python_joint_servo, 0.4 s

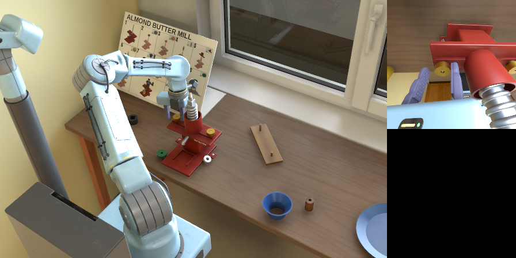R joints -64 62 -61 97 33 77 128, 519 245 124, -10 -8 -99, 27 -96 5, 45. Torso joints 498. Camera -475 -620 1295, 56 46 -68, 58 -81 -7
arm.servo_j([-1.124, 1.081, -1.065, 1.689, 0.580, 1.352, 2.228])
arm.gripper.move(0.045)
torso.move(0.498)

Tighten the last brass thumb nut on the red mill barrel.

arm.servo_j([-1.078, 0.982, -0.888, 1.681, 0.466, 1.096, 1.593])
